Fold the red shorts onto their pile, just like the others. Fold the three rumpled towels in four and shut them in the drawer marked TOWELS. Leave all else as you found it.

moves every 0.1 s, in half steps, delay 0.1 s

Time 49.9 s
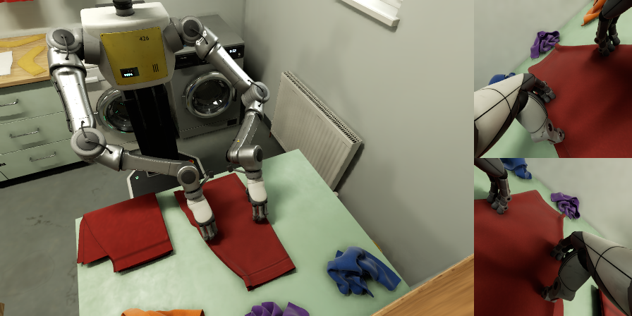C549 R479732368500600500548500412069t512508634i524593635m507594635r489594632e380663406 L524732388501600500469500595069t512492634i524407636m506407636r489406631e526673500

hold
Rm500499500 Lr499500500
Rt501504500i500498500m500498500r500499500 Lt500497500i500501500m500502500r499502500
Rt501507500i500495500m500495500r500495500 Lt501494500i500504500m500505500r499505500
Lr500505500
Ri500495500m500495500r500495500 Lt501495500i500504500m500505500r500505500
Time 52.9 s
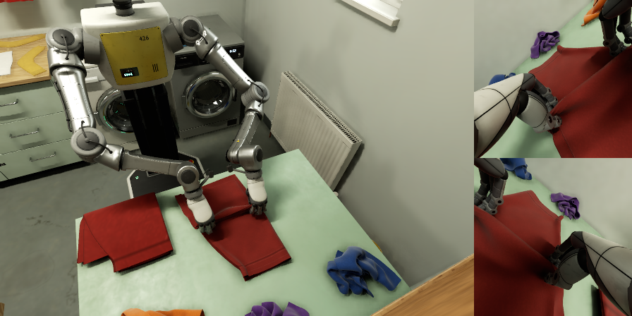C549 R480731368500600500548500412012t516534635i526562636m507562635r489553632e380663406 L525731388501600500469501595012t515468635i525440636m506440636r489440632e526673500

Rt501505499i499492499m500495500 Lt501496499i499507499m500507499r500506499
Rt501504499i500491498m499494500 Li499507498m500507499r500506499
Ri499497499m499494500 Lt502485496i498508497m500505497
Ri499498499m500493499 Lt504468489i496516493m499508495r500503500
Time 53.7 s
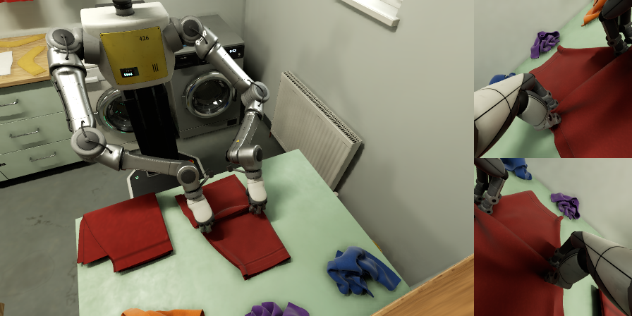C549 R480731368500600500548500412006t516534635i525556636m507556636r489552632e380663406 L524731388501600500469501595004t516464635i525446636m508444636r489447632e526673500

Rt506546476 Lt506454476
Rt507547476 Lt506454476
Rt507547476 Lt507453476i493525487
Rt507547476 Lt507453476
Rt507547476m496485493 Lt507453476
Rt507547476 Lt507453476
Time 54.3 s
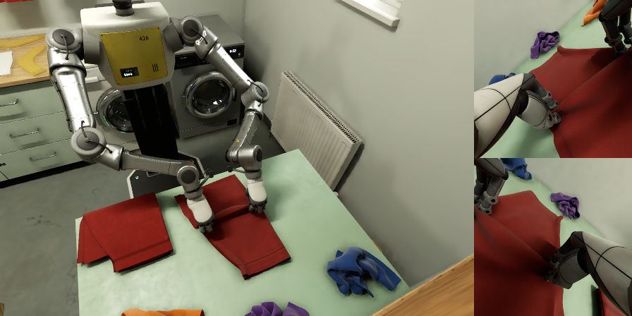C549 R479731368500600500548500412003t516536635i526555636m510557636r489553632e380663406 L524731388500600500469501595003t516465635i525447635m503445635r489449632e526673500

Rt507547476i492474486 Lt507453476
Rt507547476m499484492 Lt507453476
R496504501t507547475 Lt507453476
R496496501t507547475 L500496502t507453476
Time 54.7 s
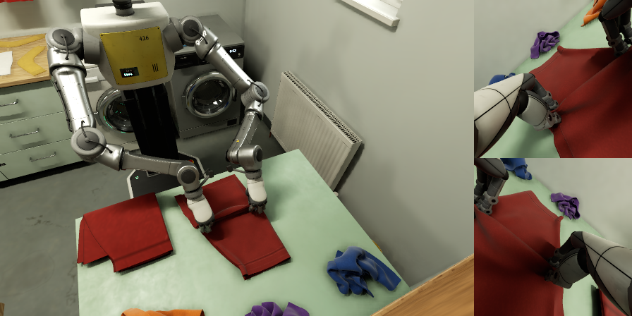C549 R480731369500600500548500412003t516536635i526555636m505557636r489553632e380663406 L524731388500600500469501595003t516464635i525447635m503445635r489449632e526673500

R496484499t507547476m504486492 L501484504t507453476
R496468499t507547476 L498468502t507453476
R496454501t507547476 L498454502t507453476
R496446503t507547476 L496444503t507454476
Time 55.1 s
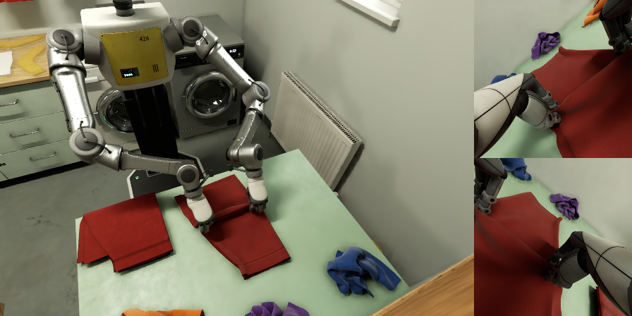C549 R480729368500600500548500412003t516536635i526555636m502556636r489551632e380662405 L525729388500600500469500595002t516464635i525446636m503445635r489449632e527672500

R496442501t507547476e499470484 L496442503t507454476
R496440501t507547476e503468483 L498442502t507454476
R498442500t507547476e501470485 L498442500t507454476
R498446500t507547476e502472487 L498444500t507454476
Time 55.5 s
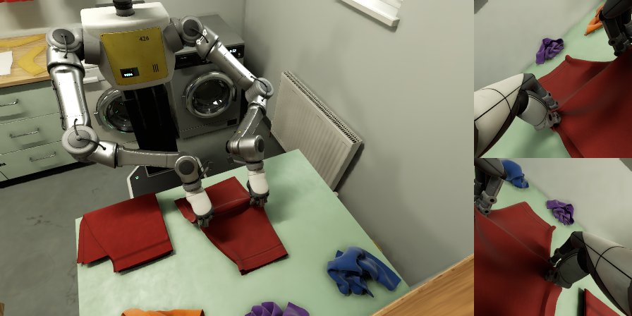C549 R479717368500600500548500412003t516536635i526555636m502556636r489551632e378656401 L525717388501600500469500595002t516464635i525446636m503445635r489449631e531668501

R496452503t507547476 L498450500t507454476
R496458503t507547476 L498458500t507454476
R496468501t507547476 L496468501t507454476
Rt507547476 L496482503t507454476
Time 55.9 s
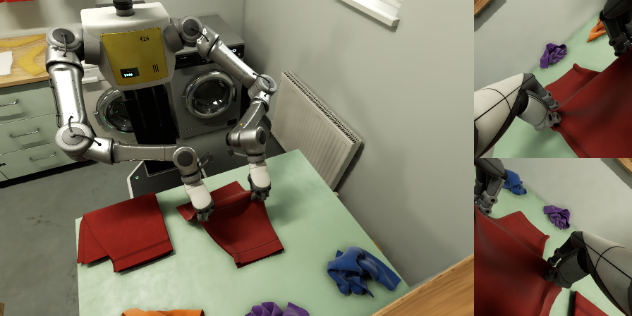C549 R479708368500600500548500412003t516536635i526555636m502556636r489551632e377651399 L525708388501600500469500595002t516464635i525446636m503445635r489449631e533663500

R498492500t507547476 Lt507454476
Rt507547476 Lt507454476
Rt507547476 Lt507454476
Rt507547476 Lt507454476
Rt507547476 Lt507454476
R496496501t507547476 Lt507454476
R494496501t507547476 Lt507454476
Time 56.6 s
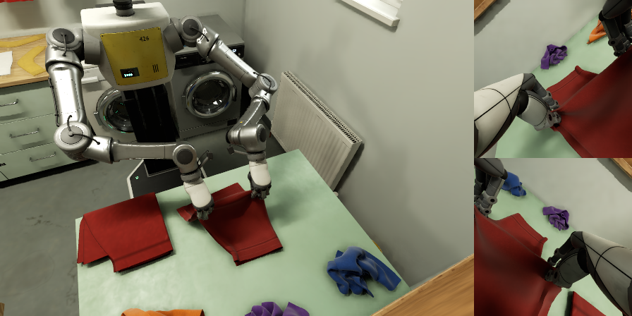C549 R479706368500600500548500412003t516536635i526555636m502556636r489551632e377650398 L524706388500600500469500595002t516464635i525446636m503445635r489449631e533662500

Rt507547476 Lt507454476
R496498501t507547476 Lt507454476
Rt507547476 Lt507454476
Rt507547476 Lt507454476
Rt507547476 Lt507454476
R496488501t507547476 L498488502t507454476
R496474501t507547476 L498474502t507454476
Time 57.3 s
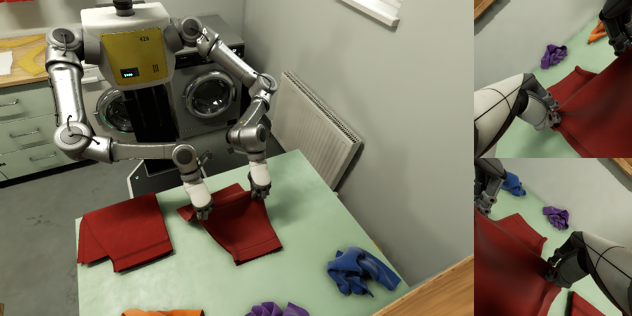C549 R479706368500600500548500412003t516536635i526555636m502556636r489551632e377650398 L524706388500600500469500595002t516464635i525446636m503445635r489449631e533662500

R496454501498500498500t507547476 L498454500498500500500t507454476
R496440503t507547476 L498438500t507454476e513470491
R496430501498500498500t507547476 L498428500498500498500t507454476e515464491
R496424501498500498500t507547476 L498424502498500498500t507454476e513464491
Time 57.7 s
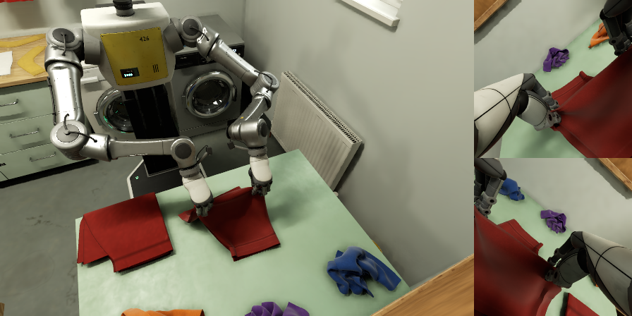C549 R479698368501600499548499412003t516536635i526555636m502556636r489551632e376647397 L525698388500600499469501595002t516464635i525446636m503445636r489449631e535659499

R496422501496500499500t507547476 L498422500496500499500t507454476e510466490
R496428501t507546476 L498426500t507454476
R498432498498500500500t507546476 L498430500498500498500t507454476
R497434496498500498500t507546476e502460491 L498434500498500498500t507454476
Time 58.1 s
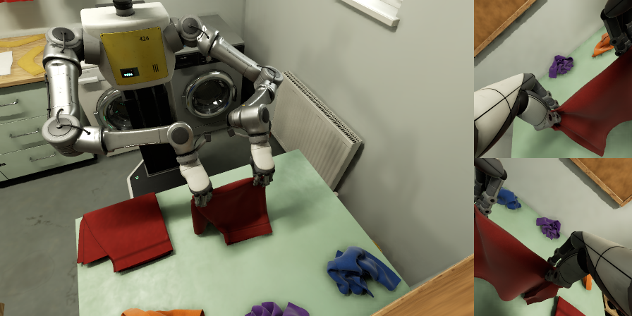C549 R479683368502600497548496412003t516536635i526555636m502556636r489551632e376639394 L525683387501600496468504595002t516464635i525446636m502445636r489449631e538651498

R491438496496500499500t507546476 L493438497498500498500t507454476
R482438491496500499500t507546476 L484438493498500498500t507454476
R466442484498500498500t507546476 L468438484496500499500t507454476
R452442475497500496500t507546476 L454442474495500497500t506454476
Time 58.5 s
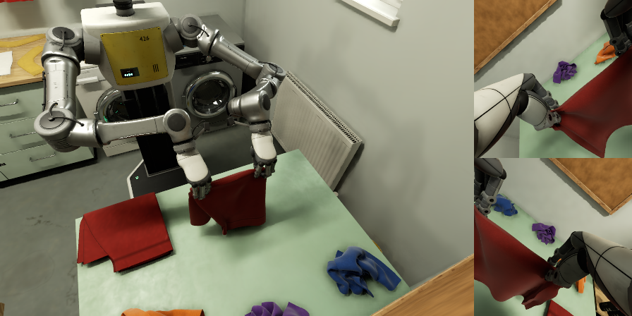C549 R478670367502600494547494412003t516536635i526555636m502556636r489552632e375632392 L524670386502600494468506595002t516464635i525446636m502445636r489449631e539646496

R441448467495500497500t507546476 L441448469495500497500t506454476
R434456464t507546476 L434456466t506454476
R432470466498500498500t507546476e442484487 L434470466496502499500t506454476
R437484468498500498500t507546476 L441484467t506454476
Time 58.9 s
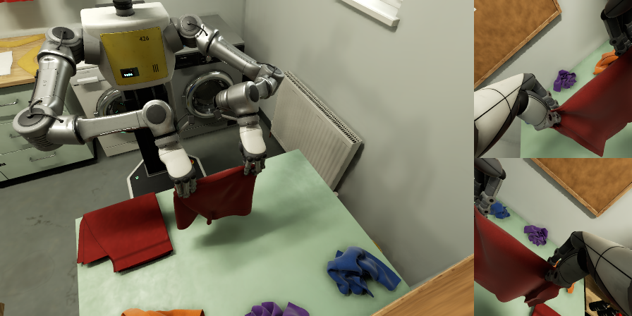C549 R468660360504600492547491412003t516537635i526555636m502556636r489552632e364628389 L513660380503600491468509594002t516464635i525446636m502445636r489449631e536643486

R439494469496500499500t507546476 L441494471496500499500t506454476
R439496467t507546476 L441496471t506454476
R437498468t507546476 L439498469498500498500t506454476e466500454
R436498466498500498500t507546476 L437498468498500498500t506454476e464498452
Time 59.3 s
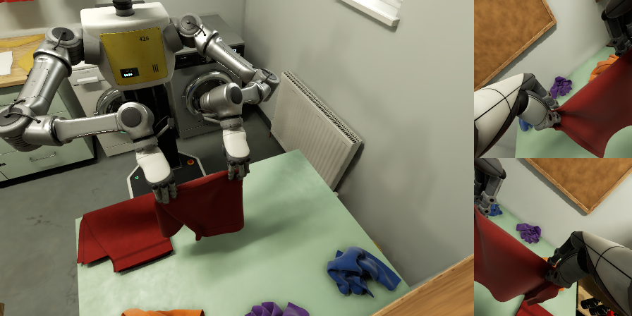C549 R455658353505599490547488413003t516537635i526555636m502556636r489552632e352627387 L501658373503599489469511594002t516463635i525446636m502445636r489449631e529643477

R434498466t507546476 L434496466496500499500t506454476e463500454
R434496464498500498500t507546476 L434498466t506454476
R432498466498500498500t507546476 L436498466496500499500t506454476
R434498466t507546476e442498507 L435498468t506454476
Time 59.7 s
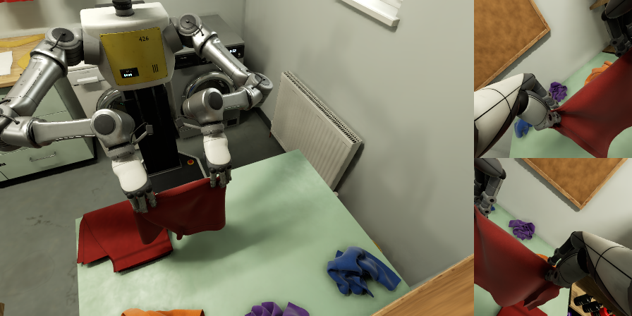C549 R442658346506599488547487413003t516537635i526555636m502556636r489552632e339628388 L488658365504599487469513594002t516463635i525446636m502445636r489449631e522643467

R434498464498500498500t507546476e446492506 L434496466496500499500t506454476
R434496464496500499500t507546476 L436498466t506454476
R434498466t507546476 L436498466496500499500t506454476
R436496466498502498500t507546476 L436496466t506454476
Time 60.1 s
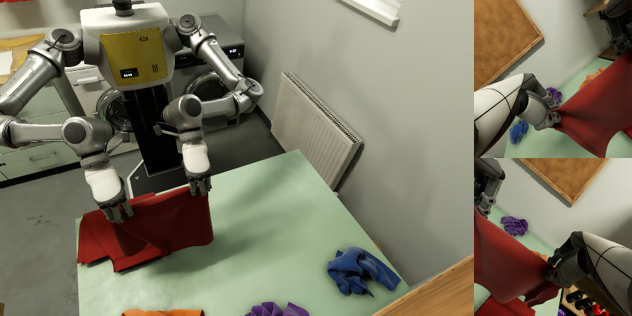C549 R430658339508599487547485413003t516537635i526556636m502556636r489552632e326627389 L476658359505599486469515594002t516463635i525446636m502445636r489449631e512643458

R436496466498502498500t507546476 L439498467496502499500t506454476
R438498465498500498500t507546476 L441498467t506454476e448490465
R440500465496500499500t507546476 L441500467496500499500t506454476e446488466
R440502465496500499500t507546476 L441502467496500499500t506454476m503515492e445490468
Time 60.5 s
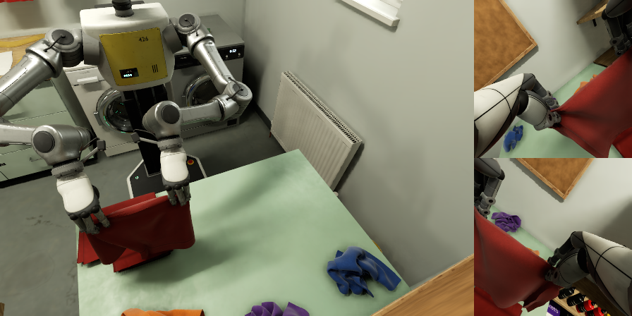C549 R415658330508599485547483413003t516537635i526556636m502556636r489552632e316626392 L461658350505599484469517594002t516463635i525446636m502445636r489449631e501642450

R442506466t507546476 L442506466496500499500t506454476e443494470
R447506468498500498500t507546476 L449506467496500499500t506454476e446492474
R454506472t507546476 L456506474496500499500t506454476
R463502479496500499500t507546476 L466504482t506454476
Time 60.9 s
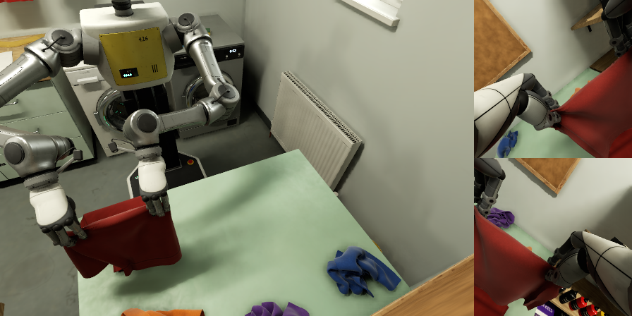C549 R403660322509598483547481414003t516537635i526556636m502556636r489552632e308625395 L449660342506598482469519593002t516463635i525446636m505444636r489448632e490639444

R478500490t507546476 L480502490t506454476
R491498498t507546476 Lt506454476
Rt507546476 Lt506454476
Rt507546476 L505496503498500500500t506454476
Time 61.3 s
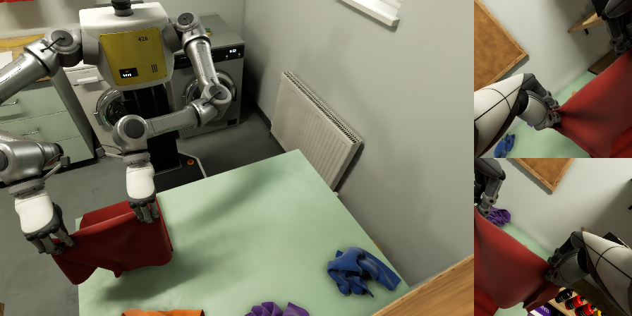C549 R398661319510598482547479414003t516537635i526556636m502556636r489552632e305626397 L443661339507598481469520593002t516463635i525446636m505444636r489448632e484639442

Rt507546476 L503496504t506454476
Rt507546476 Lt506454476
Rt507546476 Lt506454476
Rt507546476 Lt506454476
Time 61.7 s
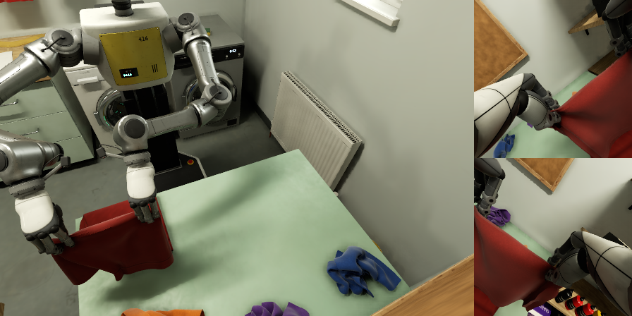C549 R398661319510598482547479414003t516537635i526556636m502556636r489552632e305626397 L443661338507598481469521593002t516463635i525446636m505444636r489448632e484639442

Rt507546476 Lt506454476
Rt507546476 Lt506454476
Rt507546476 Lt506454476
Rt507546476 Lt506454476
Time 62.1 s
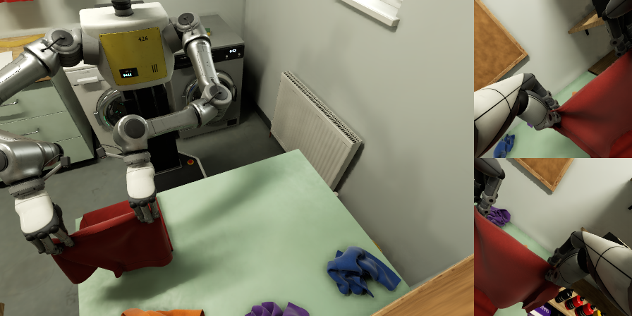C549 R398661319510598482547479414003t516537635i526556636m502556636r489552632e305626397 L443661338507598481469521593002t516463635i525446636m505444636r489448632e484639442

Rt507546476 Lt506454476
Rt507546476 Lt506454476
Rt507546476 Lt506454476
Rt507546476 Lt506454476
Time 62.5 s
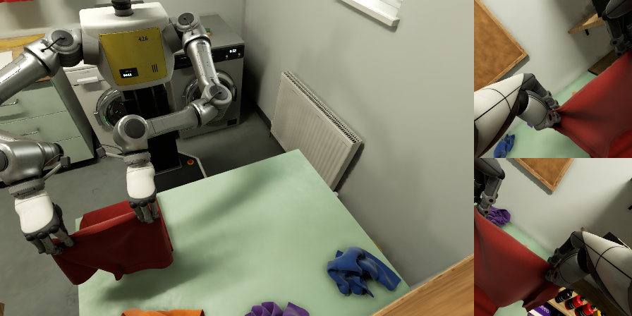C549 R398661319510598482547479414003t516537635i526556636m502556636r489552632e305626397 L443661338507598481469521593002t516463635i525446636m505444636r489448632e484639442

Rt507546476 Lt506454476
Rt507546476 Lt506454476
Rt507546476 Lt506454476
Rt507546476 Lt506454476
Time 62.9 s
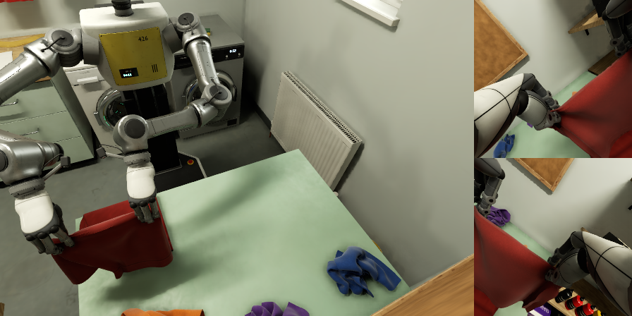C549 R398661319510598482547479414003t516537635i526556636m502556636r489552632e305626397 L443661338507598481469521593002t516463635i525446636m505444636r489448632e485639442

Rt507546476 Lt506454476
R500498502t507546476 L501500504t506454476
R498508502498500498500t507546476 L500508502496500499500t506454476
R496518501495500497500t507546476 L500520502494500499500t506454476
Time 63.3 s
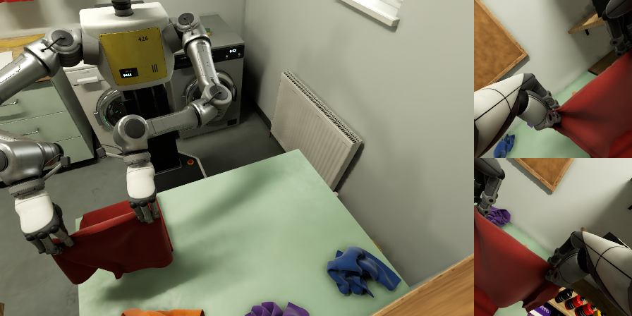C549 R398661319510598482547479414003t516537635i526556636m502556636r489552632e305626397 L443661338507598481469521593002t516463635i525446636m505444636r489448632e484639442

R494530501493500495500t507546476 L498530502491500498500t506454476
R494538503491500496500t507546476 L499538504491500496500t506454476
R494544509487500494500t507546476 L498544511487500494500t506454476
R491546518486500492500t507546476e480546520 L496546521485500495500t506454476
